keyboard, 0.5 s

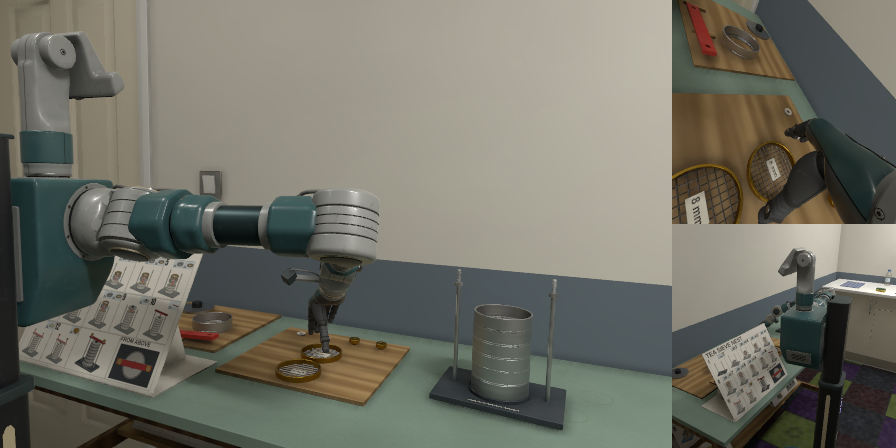R -33 366 1043, 0 100 2, -27 -2 96, 96, tips 15 -17 121, 21 106 124, 4 111 123, -13 111 119, -28 109 99. Base. Camera 416, 0 10 100, 100 -2 0

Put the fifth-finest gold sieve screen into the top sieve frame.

> f12 w1 i1 thumb 0 2 1 index 0 -4 2 middle 0 -1 1 ring 0 -1 1 little 0 -1 1
